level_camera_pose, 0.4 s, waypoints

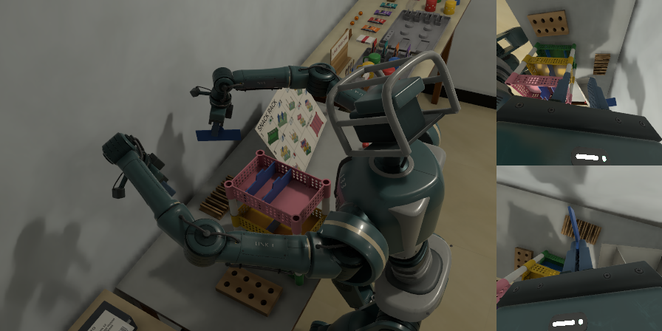R -212 970 1162, -27 96 1, 7 1 100, 3. L -312 872 828, 29 93 24, -64 0 77, 34. Base. Camera 1291, -7 70 71, 99 10 0
R447742540473596501507501600003 L422718457529593524436500577034 B500500500

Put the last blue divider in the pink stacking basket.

R463729528474596495484500599000
